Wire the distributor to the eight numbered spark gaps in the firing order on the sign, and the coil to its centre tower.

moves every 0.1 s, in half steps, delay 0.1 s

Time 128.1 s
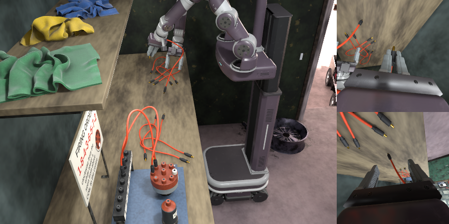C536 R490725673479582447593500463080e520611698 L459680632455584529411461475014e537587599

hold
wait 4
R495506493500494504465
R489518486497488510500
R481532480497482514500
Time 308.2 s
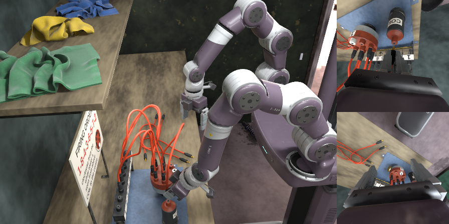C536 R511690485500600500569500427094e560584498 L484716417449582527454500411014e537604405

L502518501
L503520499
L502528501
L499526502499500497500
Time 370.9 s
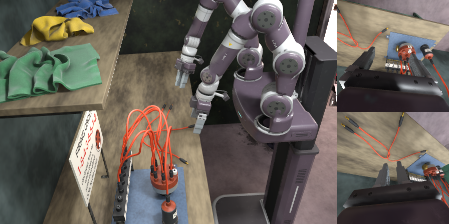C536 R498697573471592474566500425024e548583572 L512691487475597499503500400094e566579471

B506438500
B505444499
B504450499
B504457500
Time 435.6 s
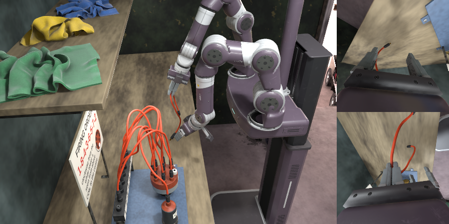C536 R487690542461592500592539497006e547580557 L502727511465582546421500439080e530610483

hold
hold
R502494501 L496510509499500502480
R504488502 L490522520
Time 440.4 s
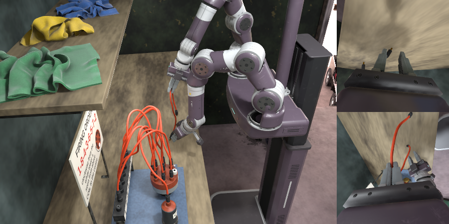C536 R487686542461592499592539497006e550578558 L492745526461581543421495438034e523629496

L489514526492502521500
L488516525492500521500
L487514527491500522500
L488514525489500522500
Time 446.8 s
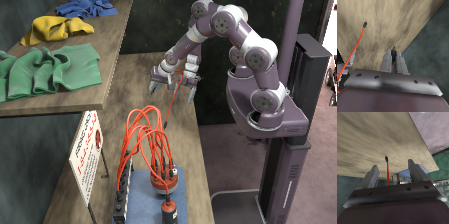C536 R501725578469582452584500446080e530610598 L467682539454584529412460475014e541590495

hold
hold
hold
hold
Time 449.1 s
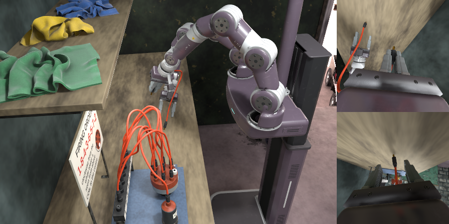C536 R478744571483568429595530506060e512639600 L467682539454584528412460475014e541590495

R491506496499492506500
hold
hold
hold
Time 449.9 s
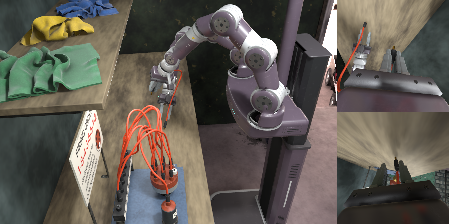C536 R476747567481568429594534507034e510643599 L467682539454584528412460475014e541590495

R507518468504516500500
R506516470505516498500
R505514471505512498500
R505510476505510498500e506502474 Le500498500
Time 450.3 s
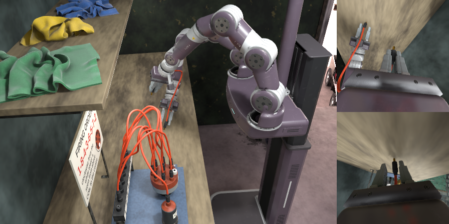C536 R476751561473570434594533497034e510644593 L467682539454584528412460475014e541590495

R504506487
hold
R503498499
R503496499500500500466
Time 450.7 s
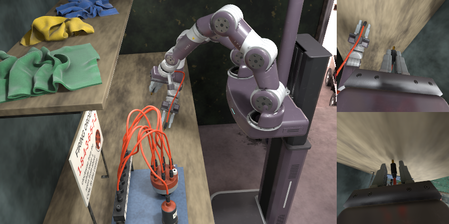C536 R477753559472572436594532494034e511644590 L467682539454584529412460475014e541590495

R501498498
R501498498
hold
hold
hold
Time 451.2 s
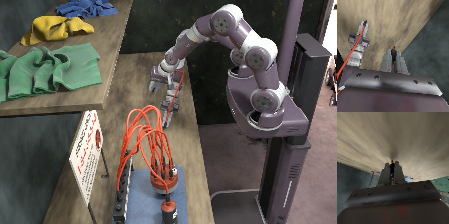C536 R477753559472572436594532494013e511644590 L467682539454584529412460475014e541590495

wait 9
R503480499 L509500487500498500500
R504460497 L519504471502494501500
R508434493501504498500 L528508452504490502500
R514416489501512494500 L537512438504486502500
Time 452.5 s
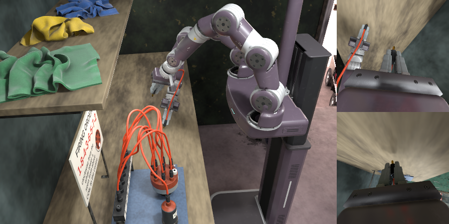C536 R477747559471572436594532494013e511640590 L470683536453584528413460472014e542589494

R520412486501520489500 L539514430505482503500
R525416481502528487500 L542516425509482500500
R527424477501532485500 L543518426511482496500
R529430477499532484500 L544518424514482494500
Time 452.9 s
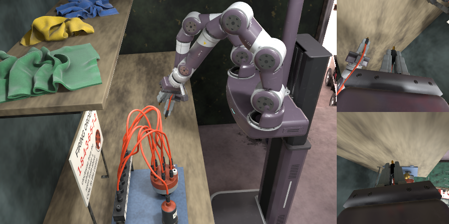C536 R481729556466575443594526478013e518621585 L478686521448582525418460459014e548586488

R527434477498532486500 L543518427518480491500
R526436479498532486500 L542518429519476489500
R528438478495532487500 L542516434520476487500
R528438478495534487500 L539514439520476486500
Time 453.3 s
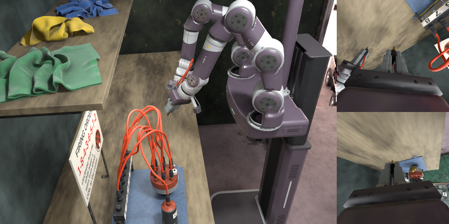C536 R486716552462579451588516456013e528606577 L487690506449581528423472442014e549583482

R528440478495534487500 L536512444520476486500
R528440480495532488500 L532512449518476486500e503500472
R528442480495532488500 L528510456518476486500e506502474
R525446481494530490500 L525508463515478487500e504502478
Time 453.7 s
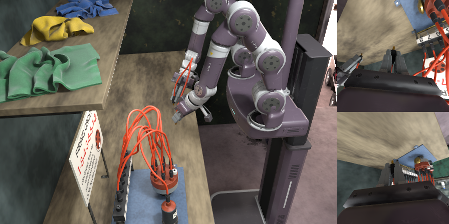C536 R492703548458581459576507435013e541593571 L494693495452582532433490427014e549582476

R520456486495522493500e536462486 L519506471512482490500e503504484
R513470491496516494500 L513504482510488494500e504504488
R507486495 L506502492
R501494498 L502500496500498500500
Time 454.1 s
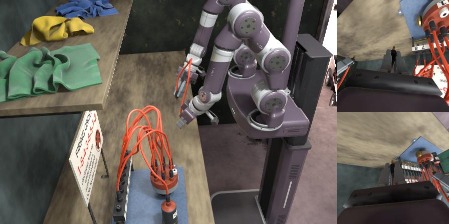C536 R496695545456582464565501424013e550585567 L498695489454582534441501419014e550582472

R500498500
hold
L502498501
hold
hold
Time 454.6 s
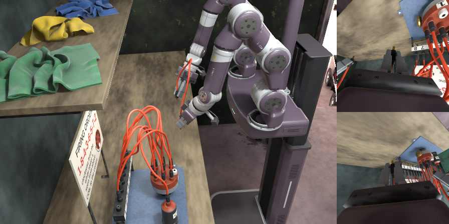C536 R496695545456582464565501424013e550584567 L498695489454582533442500419014e550582471

R502498501 L499500502
hold
hold
hold
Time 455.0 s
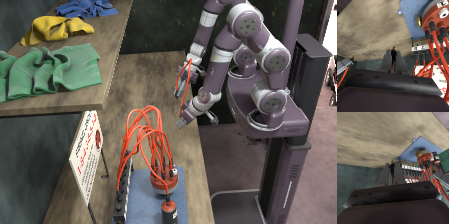C536 R496695545456582464565501424013e550584567 L498695490454582533442500419014e549583472

hold
B500503500
B498511500
R501498498 B496523500
B494536501
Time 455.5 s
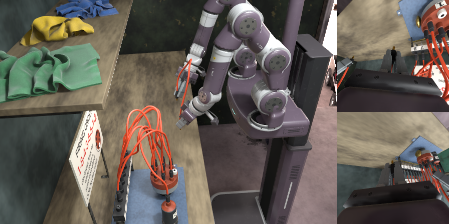C536 R496695543456582463565500424013e551584565 L498695488454582533442500419014e550583470

L506498487 B492547501
B491555501
B490560501
B489564501
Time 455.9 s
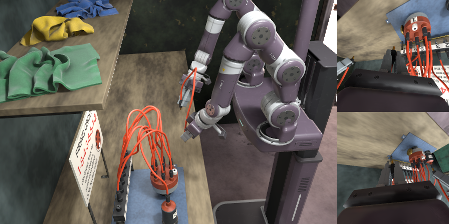C536 R500695521456582464565501424013e555584547 L503695465453582533442500419014e554583451

B489564501
B490562501
B491557502
B492550501
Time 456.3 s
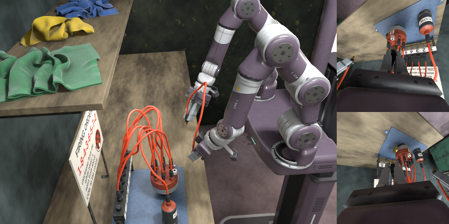C536 R506695494456582464565501424013e560584520 L509695438453582533442500418014e560582424

B493540501
B495529500
B497517500
hold
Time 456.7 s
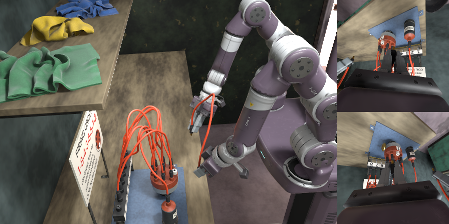C536 R510695477456582464565501424013e564584502 L512695422453582533442500418014e564582406

R499500506498500499500
R500500504
hold
hold
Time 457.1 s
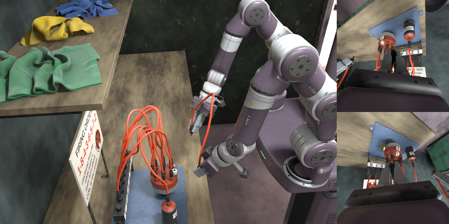C536 R509695478457582463565500424013e564584501 L512695423453582533442500418014e564582405

hold
hold
hold
hold
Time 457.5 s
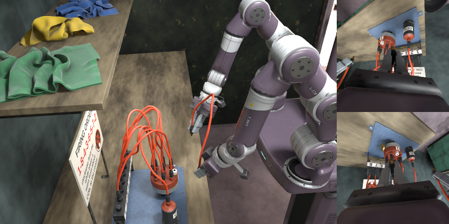C536 R509695478457582463565500424013e564584500 L512695422453582533442500418014e564583405

hold
hold
R503498495500502500500 L498500495
R503500490499506502500 L493502488
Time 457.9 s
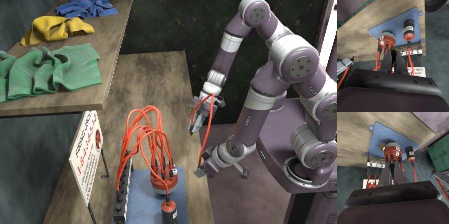C536 R509695478457582463565500424013e564584500 L512695422453582533442500418014e564582405

R500500482501508503500e506502487 L487504480e490508488
R500500478502512501500e506502483 L483506476e487510487
R502500474502514501500e509502482 L479510470e478512482
R503500472501514498500 L476512463500502500500e471512477
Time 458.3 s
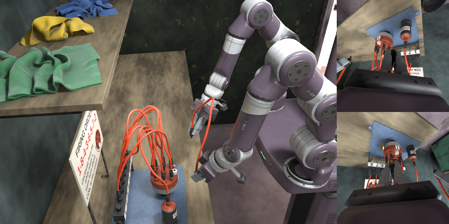C536 R509695474453582467559502420013e565585498 L509696418453582533442500418014e562584403

R503502472502512496500 L470512461e469514473
R499504470502514496500e498506481 L469514458498504499500e467514472
R488510465501514494500e482508473 L471514459e469516472
R475518461499514493500e462512468 L474512463498504499500e477516475
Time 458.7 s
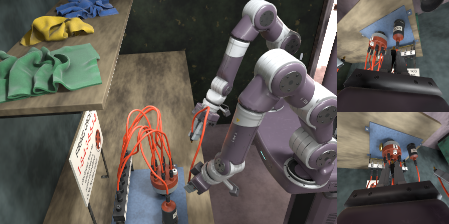C536 R509696468452584474551502414013e567586494 L502699409455582534440501420014e555587397

R452528456498510495500e442524460 L476510468498504499500
R436534457499506497500e433536460 L479508474498504499500
R441534466e442538469 L485504481
R457532479e453532477 L493502488
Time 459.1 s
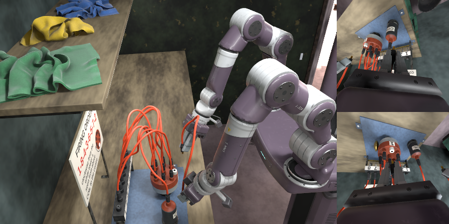C536 R498703458454586477545500411013e556591486 L497702403457583535438501422014e550590392

R472530489 L499500493
R483532494 L503498499
R491534496
R495532497 L501498503498502499500
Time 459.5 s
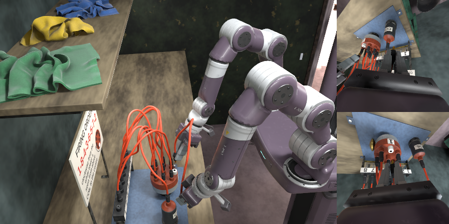C536 R492710455454586477545500411013e547597482 L496702401456583535438500422014e549591391

R496518500 L502498501
R499504502 L502498501500500500500
hold
R504498502
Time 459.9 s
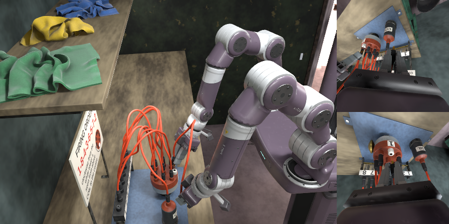C536 R491714455454585477545500411013e544601481 L496702401457583535437500422014e549591391

hold
R502498501500502500500
hold
hold
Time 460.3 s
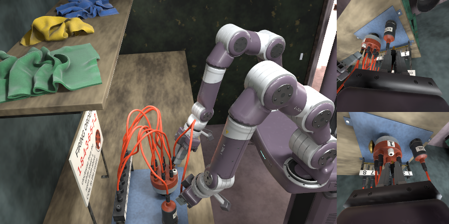C536 R491714455453585477545500411013e544601481 L496702401457583535437500422014e549591391

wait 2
R503498504 L503498504
L503496504
L503496504
hold
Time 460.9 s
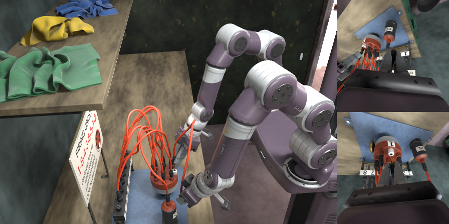C536 R491714455453585477545500410013e544601481 L496702402457583535437500422014e549591391

hold
hold
R501508503
R503516504
R503520504
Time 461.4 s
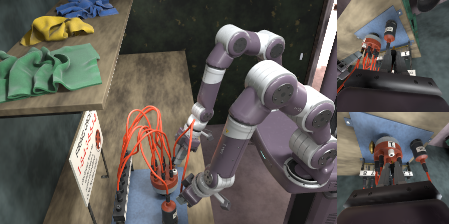C536 R491715455454586477545500410013e543601480 L496702402457583535437500422014e549591391

R501518503
R502518501
R502516501
R502518501
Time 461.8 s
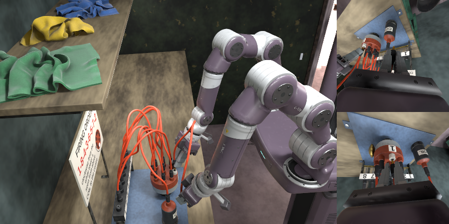C536 R491719455453585477545500410013e541605479 L496702402457583535437500422014e549591391

R504520502
R504522502
R504524502502500496500
R504524502
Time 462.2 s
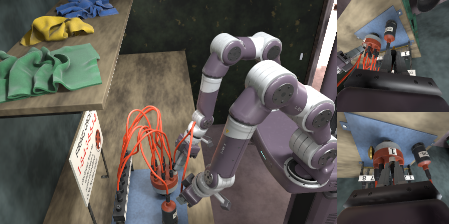C536 R491723455452585477544500410013e539608479 L497702402457583535437500422014e549591391

R504528502
R504532502
R504534502504500493500
R501534503
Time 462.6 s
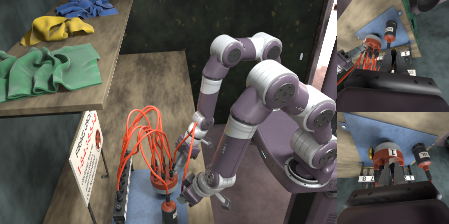C536 R491724455452584477544501410013e538609478 L497702402457583535437500422014e549591391

R503534504503498490500
hold
R504532502504500491500
R505514503503500495500
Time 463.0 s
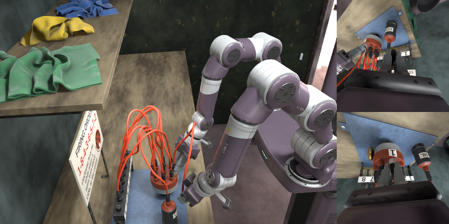C536 R491724455452584476545500411013e537610478 L497702402457583535437500422014e549591391

R507498504502500496500
R507494504
hold
hold
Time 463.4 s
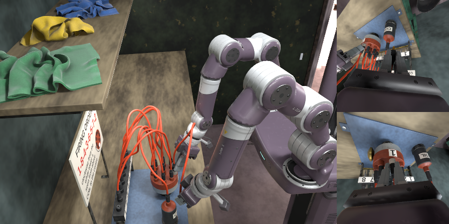C536 R491724455454585477545500411013e539609478 L496702402457583535437500422014e549591391

hold
hold
hold
hold
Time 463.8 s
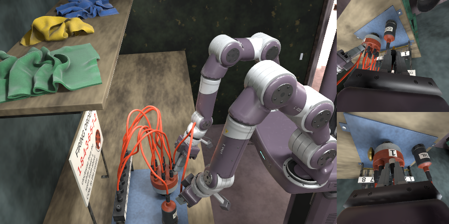C536 R491724455453585477545500411013e538609478 L496702402457583535437500422014e549591391

R507494504500500500511
hold
hold
R506488505
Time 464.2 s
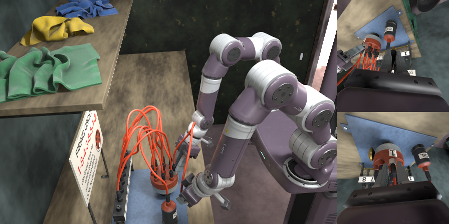C536 R491723456453585477545500411024e539608478 L497702402457583535437500422014e549591391

R513474509
R523462511
R531456513
R540452518 L496492498
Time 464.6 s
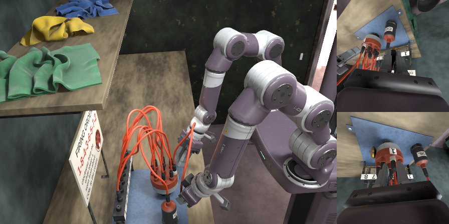C536 R495718457453585477545500411024e542604480 L496702402457583535437500422014e549591391

R547450523 L485486495502500501500
R551448536503500499500 L465478489
R558446551510498498500 L449472486
R552454566516494495500 L433470487
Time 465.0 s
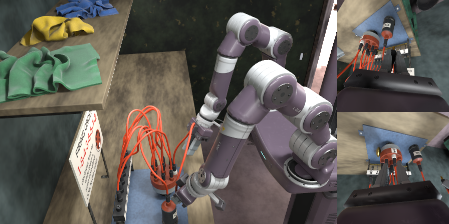C536 R505707464453586478545502411024e553594486 L491699400457583536437501422014e548590391

R538468577521492493500 L422476491499500502500
R522480578522494491500e520472528 L416486499e482510500
R516486577521494488500e506476523 L411494505e460536505
R512490575518494486500 L410502511e453542506
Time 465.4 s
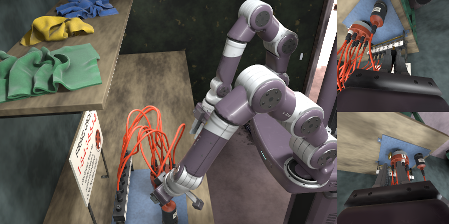C536 R512700479459590488550512414024e563585493 L474695398457583535437501422014e543593391

R510492574514496485500 L412506515e450546507
R508494575512496486500 L415510523e450548511
R508494575509496487500 L418514531e448554515
R506494574504498487500 L425518534e453554515
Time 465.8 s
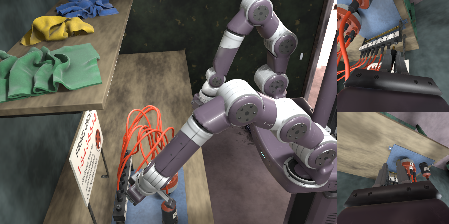C536 R513698493469595496554515417024e565583498 L455698402458583535437501422014e533603392

R507496572500498487500 L438522534e458552517
R506496570499498488500e490502529 L455524527
R505496567496498489500e485500530 L470526521
R504496564495498493500e487504531 L482530514
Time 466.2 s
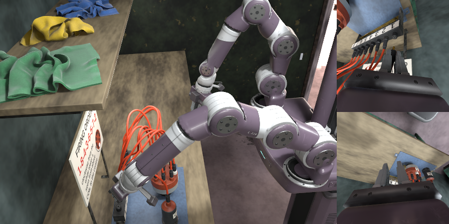C536 R514697507477597495557509418024e566583504 L442703408457583535437500422014e524613396

R502496563493498496500e491506531 L491532509
R502494563491498500500e493506532 L497522505
R502492563489498504500
R500492563490498506500
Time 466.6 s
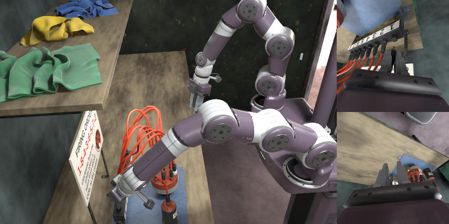C536 R514696520479597487558502419024e565584510 L440709409457583535437500422014e521619397

R499494560491498509500 L503498499
R498494548493498510500
R498496535496498509500
R499496520
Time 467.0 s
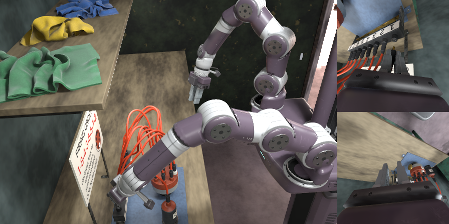C536 R514695532474594480560500420024e565586517 L440709409457583535437500422014e521619397

R502498505499500502500
hold
R503498499
hold
hold
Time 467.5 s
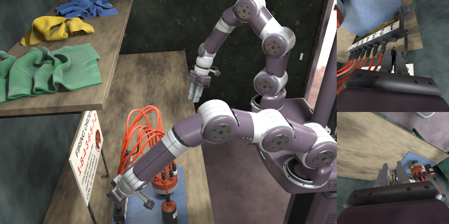C536 R514695533472594479560500420024e565587519 L440709409457583535437500422014e521619397

hold
R504500497 L504498497
hold
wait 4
L501512503
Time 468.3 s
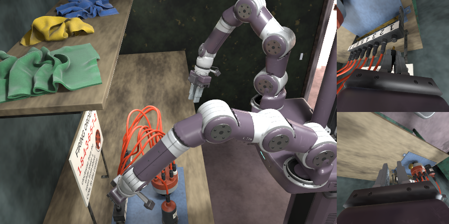C536 R514695533472594480560500420024e565587519 L440709409457583535437500422014e521619396

L501528503
L501530503
L502520501
L503518499
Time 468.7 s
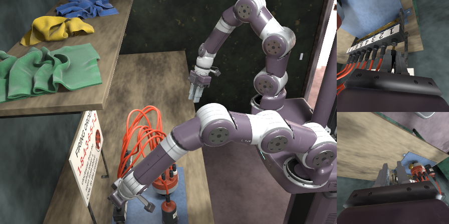C536 R514695533472594480560500420024e565587519 L440714410457583535437500422014e519622397

R503498499 L503520499
L500524500
L500528500499500497500
L500528500497500496500
